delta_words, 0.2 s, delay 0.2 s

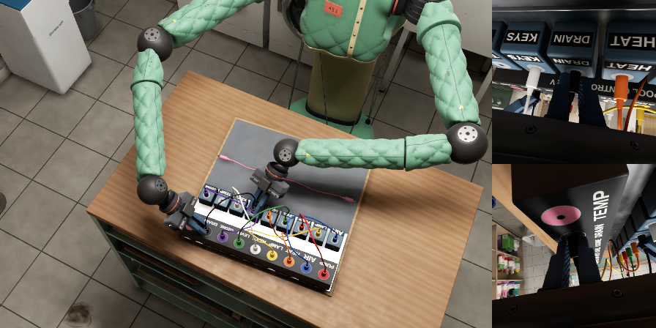R -145 1454 623, 67 69 -27, 37 1 93, 12. L 14 1465 698, -48 69 -55, 75 0 -66, 12. Base. Camera 1541, -1 86 50, 100 1 0

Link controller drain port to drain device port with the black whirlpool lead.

R down 2 near 1 tipaway 1 ccw 1 tipleft 1 open 15 L down 2 near 1 tipaway 1 tipright 1 open 12 B500500500
